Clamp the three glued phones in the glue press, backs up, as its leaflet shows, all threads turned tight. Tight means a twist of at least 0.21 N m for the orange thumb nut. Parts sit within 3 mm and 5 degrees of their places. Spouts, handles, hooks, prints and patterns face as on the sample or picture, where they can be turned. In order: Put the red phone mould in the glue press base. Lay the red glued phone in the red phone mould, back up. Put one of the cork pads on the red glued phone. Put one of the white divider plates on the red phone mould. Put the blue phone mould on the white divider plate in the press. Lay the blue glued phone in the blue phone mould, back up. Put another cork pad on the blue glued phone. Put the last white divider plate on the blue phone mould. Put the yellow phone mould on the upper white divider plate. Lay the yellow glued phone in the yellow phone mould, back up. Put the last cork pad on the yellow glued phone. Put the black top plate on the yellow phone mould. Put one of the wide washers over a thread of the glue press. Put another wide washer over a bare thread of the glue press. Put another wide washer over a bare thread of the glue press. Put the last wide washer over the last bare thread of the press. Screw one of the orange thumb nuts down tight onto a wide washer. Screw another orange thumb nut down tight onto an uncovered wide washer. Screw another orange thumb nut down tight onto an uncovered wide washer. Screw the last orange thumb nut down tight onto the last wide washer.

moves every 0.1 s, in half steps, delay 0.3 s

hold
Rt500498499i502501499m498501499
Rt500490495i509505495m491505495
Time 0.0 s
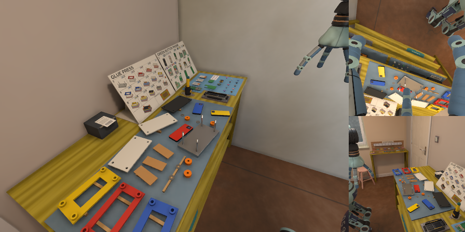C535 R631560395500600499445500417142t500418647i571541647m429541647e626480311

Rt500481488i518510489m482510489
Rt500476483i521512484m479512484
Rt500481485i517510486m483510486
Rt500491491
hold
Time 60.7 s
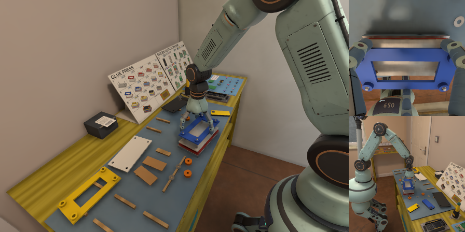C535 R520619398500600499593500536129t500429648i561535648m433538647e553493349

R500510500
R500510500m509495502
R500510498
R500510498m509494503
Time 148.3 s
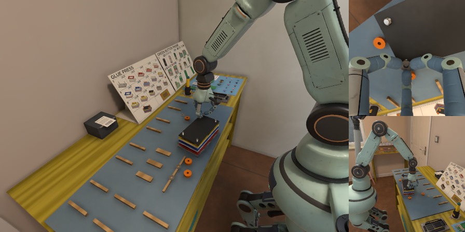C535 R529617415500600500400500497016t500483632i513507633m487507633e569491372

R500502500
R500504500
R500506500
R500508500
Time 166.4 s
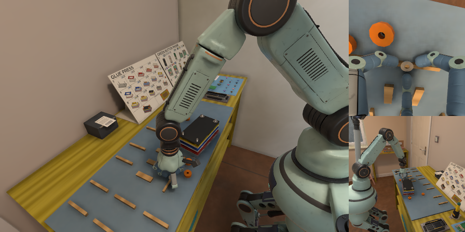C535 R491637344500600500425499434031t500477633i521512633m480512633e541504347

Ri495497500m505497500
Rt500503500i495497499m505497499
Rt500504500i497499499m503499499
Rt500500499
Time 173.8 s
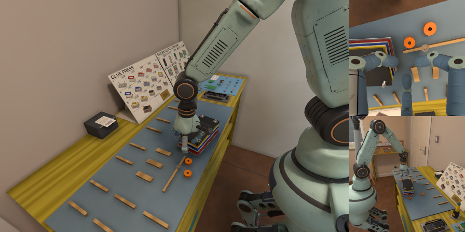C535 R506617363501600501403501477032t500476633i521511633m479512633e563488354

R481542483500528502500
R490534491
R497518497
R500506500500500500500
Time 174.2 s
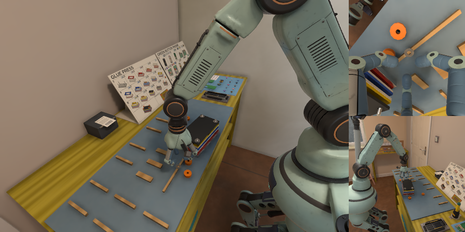C535 R498628356501600500403501522032t500476633i521511633m479512633e550496352

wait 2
R500500500
R500504500
R500508500
R502510500
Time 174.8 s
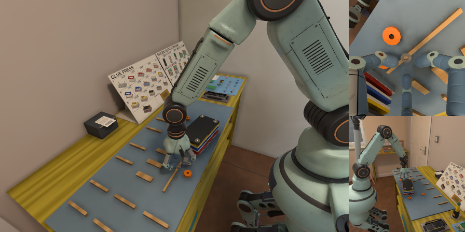C535 R497630356501600500403501523032t500476633i521511633m479512633e548498352

R502512500
R502512500
R502510500
R501510502
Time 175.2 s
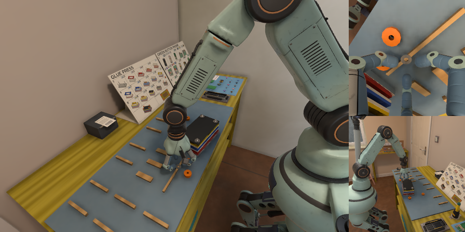C535 R498632356501600500403501523032t500476633i521511633m479512633e547498353

R500510502
R500510500
R500510500
R500508500
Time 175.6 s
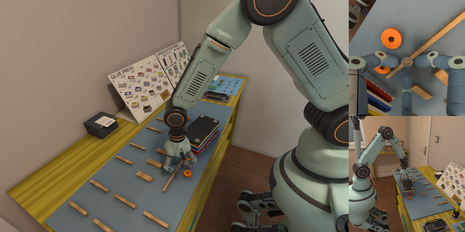C535 R498635356501600500403501523032t500476633i521511633m479512633e546500353

R500506500
R500504500
R500504500
R500504500
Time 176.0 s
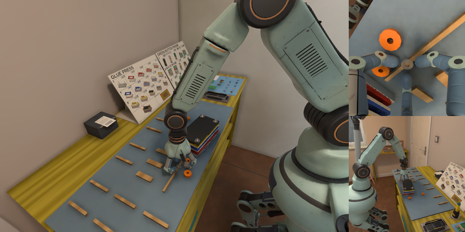C535 R498636356501600500403501523032t500476633i521511633m479512633e545501353

R500504500
R500504500
R500500500i500501500
hold
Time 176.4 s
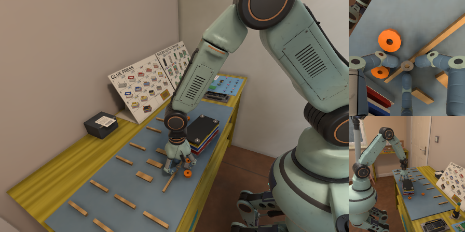C535 R498637356501600500403501523032t500476633i521511632m479512633e544502353

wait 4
Rt500505500i496497500m505497500
hold
hold
Rt500503500i496498500m505497500
Rt500503500i496498500m505497500
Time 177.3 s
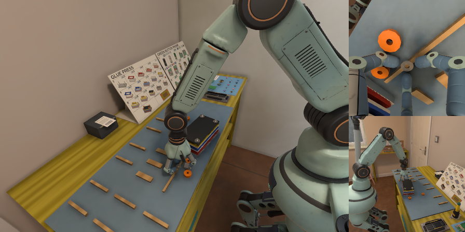C535 R498637356501600500403501523028t500478633i519511632m481511633e544502353

Rt500503500i496498500m505497500
Rt500504500i496498500m505497499
Rt500504500i499500500m501500499
Rt500501499i498499499m503498498
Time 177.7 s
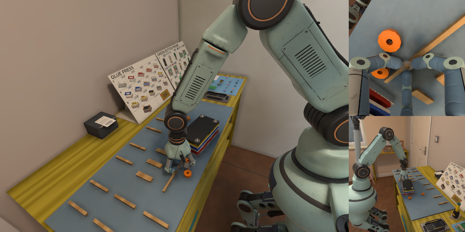C535 R498637356501600500403501523017t500483633i514508632m486508633e544502353

Rt500502497i495497496m506497496
Rm506496496
hold
hold
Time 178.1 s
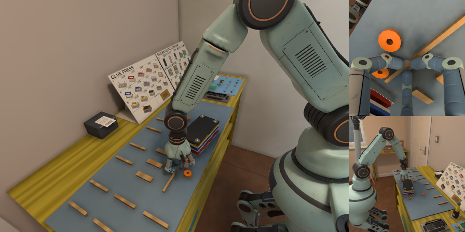C535 R498637356501600500403501523016t500484633i514508633m487508634e544501353

R500482500
R501464502
R506448518
R508438537
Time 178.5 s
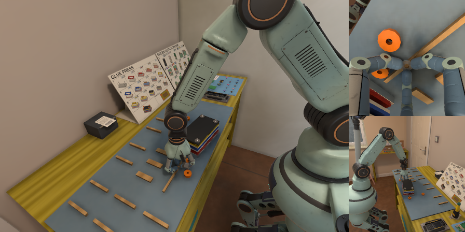C535 R498637356501600500403501523016t500484632i514508633m487507633e544502353

R512432556
R513434569
R514440573500500500500
R514446571
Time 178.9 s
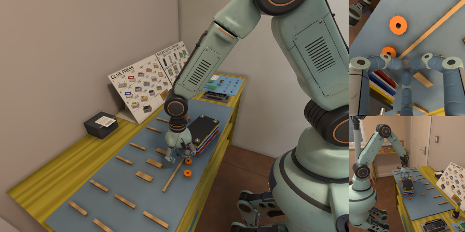C535 R500623363500600500403500523016t500483632i514507633m487507633e554494355

R514458563500500500500
R512472554
R509494541
R506512526
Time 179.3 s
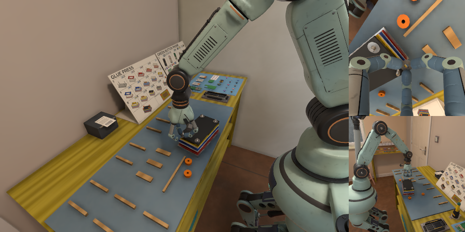C535 R502612377500600500403500523016t500483632i514507633m487507633e561490358

R501512513
hold
hold
hold
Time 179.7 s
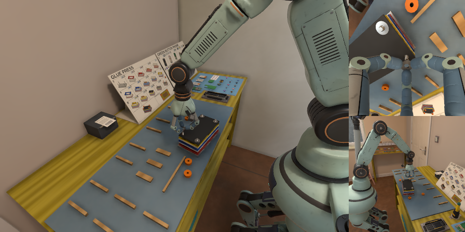C535 R504612384500600499403500523016t500483632i514507633m487507633e562490360

R500502500
R500506502
R500510502
R500512502
R500512502
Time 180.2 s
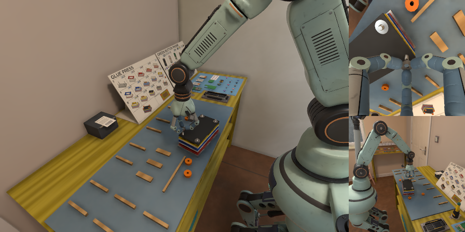C535 R504612384500600500403500523016t500483632i514507633m487507633e562490360

R500510500
R500510500
R500510500
R500508500
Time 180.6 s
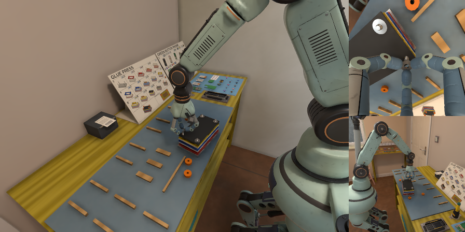C535 R504615385500600500403500523016t500483632i514507633m487507633e561491361

R500506500
R500504500
R500504500
R500504500
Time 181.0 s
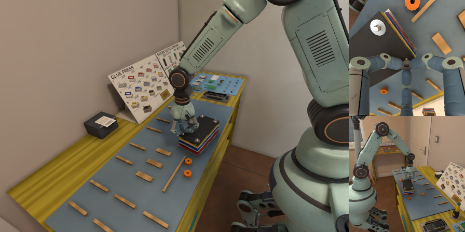C535 R504616385500600500403500523016t500483632i514507633m487507633e560492362

R500504500
R500504500
hold
R500504500
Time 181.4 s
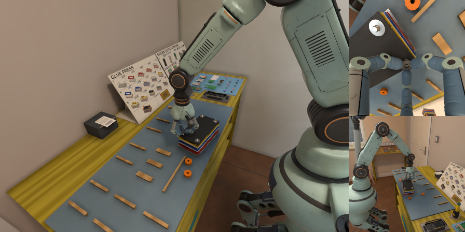C535 R504617385500600500403500523016t500483632i514507633m487507633e559492362

R500506500
R500508500
R500508500
R500506500t500503499i494498496m506498496
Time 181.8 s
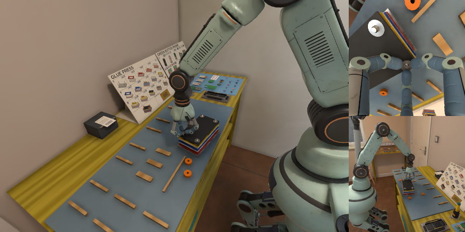C535 R504618385500600500403500523016t500483632i514507633m487507633e559493362

hold
hold
hold
Rt500501499i497499498m503499498
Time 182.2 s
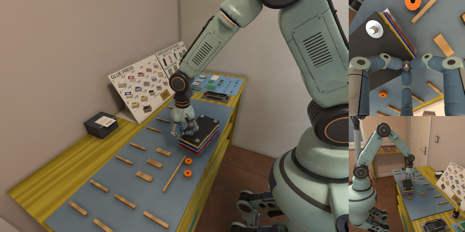C535 R504620385500600500403500523016t500483632i514507633m487507633e558493362

Rt500500499i500499500m501500500
Rt500498500i502501500m498501500
Rt500495500i504502500m496502500
Rt500493500i507505500m491505500
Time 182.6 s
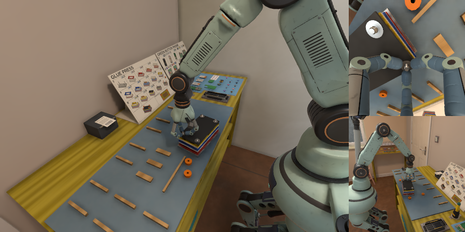C535 R504620385500600500403500523016t500483633i514507633m487507633e558493363

Rm493504500
Rt500497500
Ri501501500
hold
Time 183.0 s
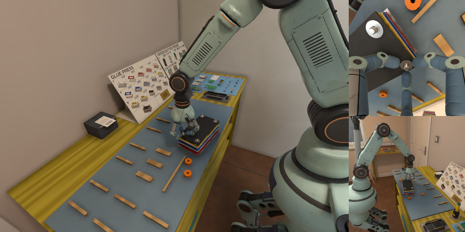C535 R504620385500600500403500523029t500477632i520511633m481511633e558493362

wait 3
R500476500t500495500i505503500m496503500
R502454492
R503458462500498500500
R504482429500494500500
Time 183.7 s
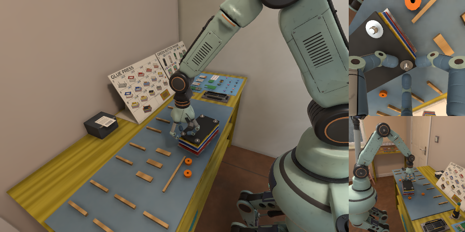C535 R504619385500600500403500523032t500476633i521512633m479512633e558493362

R505512409500490500500
R506534403500486500500
R505546407498486500500
R506548413498486500500
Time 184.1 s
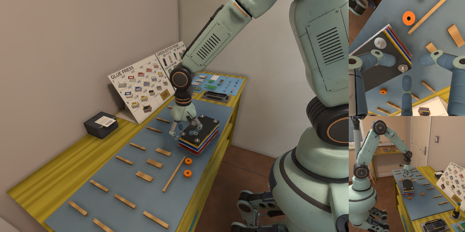C535 R505613374500600500402500520042t500471632i526515633m475514633e563489358

R506544423500488500500
R504540437500492500500
R502534455498496500500
R502526472498498501500
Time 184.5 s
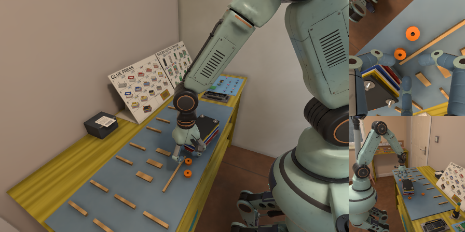C535 R506622355500600500400500510043t500471633i526515633m475515633e559490352

R501514486
hold
R500502500
hold
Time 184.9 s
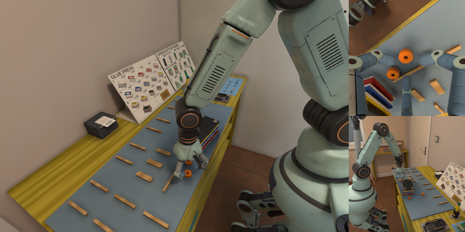C535 R506629346500600500400500507043t500471633i526515633m475515633e553493348

R500502500
R501512502
R503524505
R501530504
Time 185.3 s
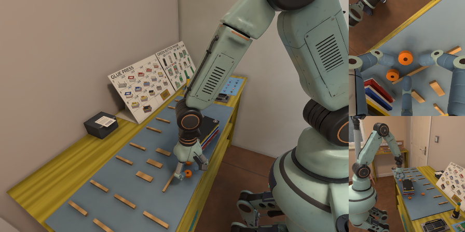C535 R506629346500600500400500507043t500471633i526515633m475515633e553493348

R501534502
R500530502
R500522500
R500510500500498500500
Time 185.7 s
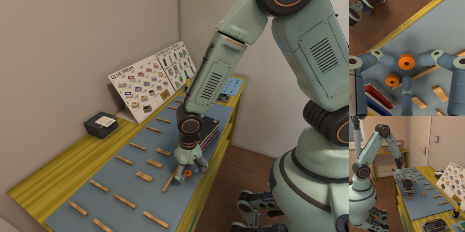C535 R507635347500600500400500507043t500471633i526515633m475515633e550496349

R502504500
hold
hold
Rt500507500i495497500m506497499
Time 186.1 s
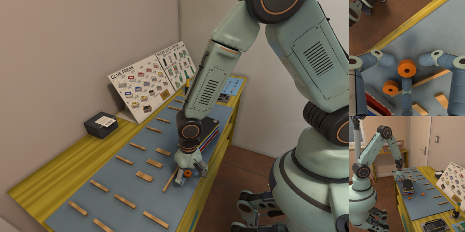C535 R507639347500600500400500506043t500471633i526515633m475515633e546499349

Rt500513500i489494500m511494499
Rt500512500
Rt500499499i498499499m501499499
Rt500499498i497498497m503498497
Rt500502496i494496494m506496494
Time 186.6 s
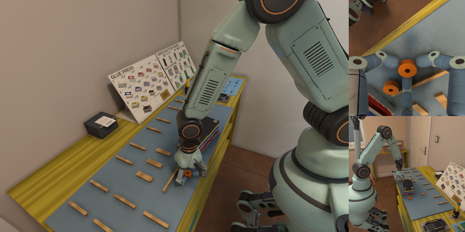C535 R507639347500600500400500506027t500479633i520511633m481511633e546499349

Rt500505497i492496495m508496495
Rt500506498i492496496m508496496
hold
hold
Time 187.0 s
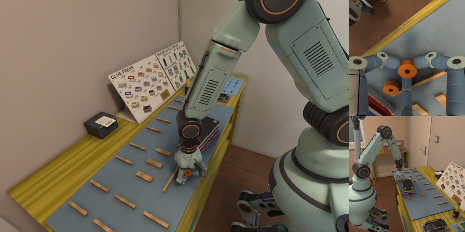C535 R507639347500600500400500506025t500479631i518510631m483509631e546499349

hold
R500480500
R500460502500498500500
R504444509500484500500
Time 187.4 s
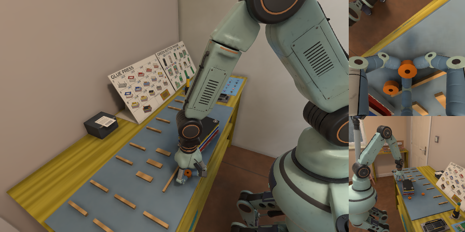C535 R507639347500600500400500506024t500480631i518510631m483510631e546499349

R508434516500464498500
R510442521500436498500
R511456525500416500500
R510468527502408500500
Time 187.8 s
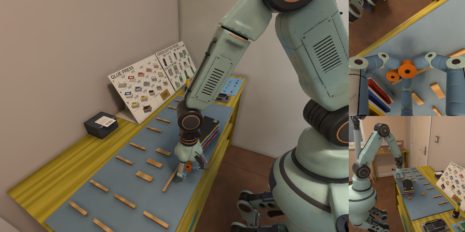C535 R507629348499600500400499497024t500480631i518510631m483510631e552494349

R510474527502404500500
R511478525502406500500
R510480527502406500500
R512482527502406499500
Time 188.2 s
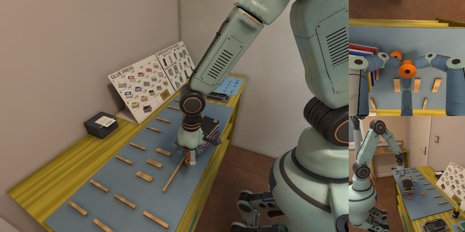C535 R510620353500600500421500439024t500480631i518510631m483510631e561488351

R512484529500406498500
R512484529500406500500
R513484532502406500500
R515484532502406500500
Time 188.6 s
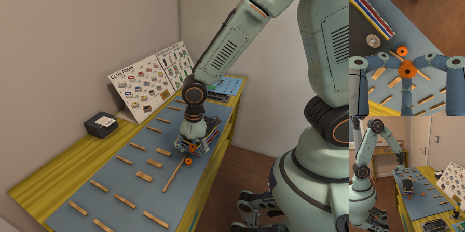C535 R512616359500600500480500402024t500480631i518510631m483510631e566486352

R515486532502410500500
R513488532502420499500
R511488531502434499500
R512494529500452500500
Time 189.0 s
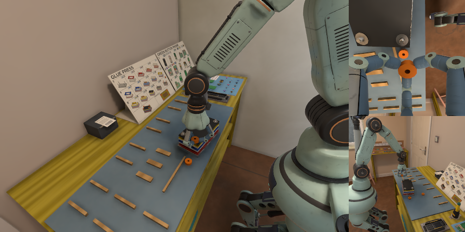C535 R516612367500600500555500416024t500480631i518510631m483510631e571484353

R511500523500472500500
R507502514502486500500
hold
hold
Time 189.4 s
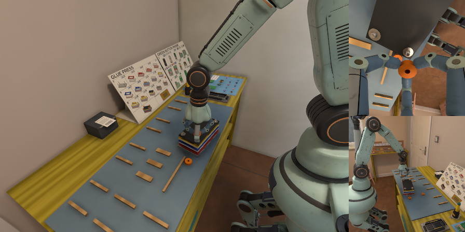C535 R518611373500600500581500442024t500480631i518510631m483510631e573484355

hold
R500502500
R500506500
R498510500
R498510500t500505497i492497496m508497496
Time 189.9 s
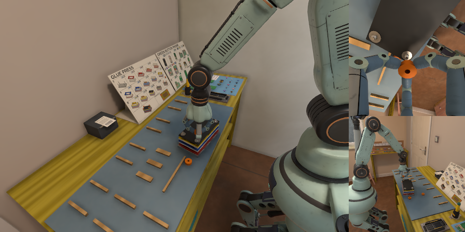C535 R518611374500600501583500443024t500480631i518510631m483510631e573483355

R498510500
R500510500
R500510500498498500500
R498510500
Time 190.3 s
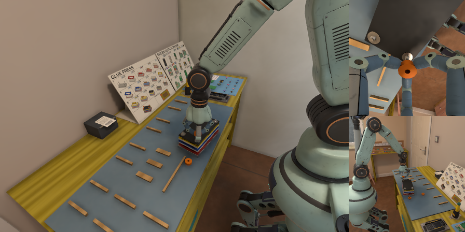C535 R518613374500600501582500443024t500481631i518510631m483510631e572484355

R498510500500500500500
R498510500
R500508500
R500506500
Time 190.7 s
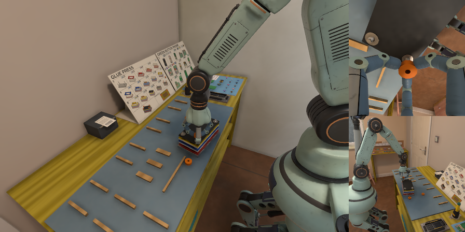C535 R518615374500600500583500444024t500481631i518510632m483510631e569485356

R500504500
R500504500
R500506500
hold
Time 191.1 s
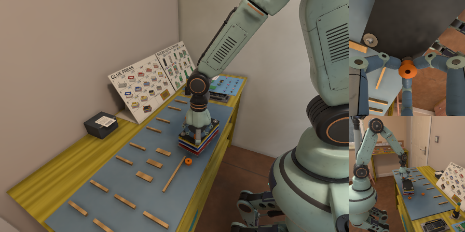C535 R518617373500600500583500444024t500481631i518510632m483510631e569486356

R500504500
R500504500
R500504500
hold
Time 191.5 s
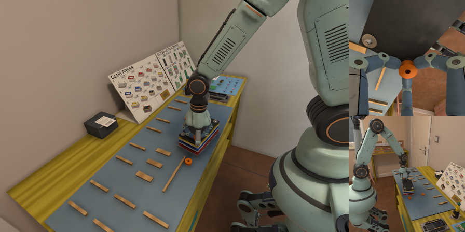C535 R518618373500600500583500444024t500481631i518510632m483510631e568486357

hold
R500500500500516500500
R500500500500536500500
R500500500500566500500
